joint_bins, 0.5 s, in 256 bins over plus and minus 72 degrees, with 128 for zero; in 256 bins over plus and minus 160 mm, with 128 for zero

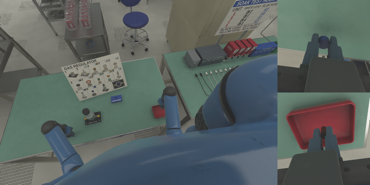R joints 24 -11 105 0 -94 -14, 342 -329 71, 0 0 -100, -17 -99 0, 11. L joints 23 1 89 0 -89 -33, 411 353 44, 0 0 -100, -17 -98 0, 21. Torso joints 828. Base. Camera 91 -25 916, 45 -19 -87, -39 -92 0

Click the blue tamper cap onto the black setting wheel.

128 128 128 128 128 128 0 112 130 150 128 104 144 1 128 128 128 128
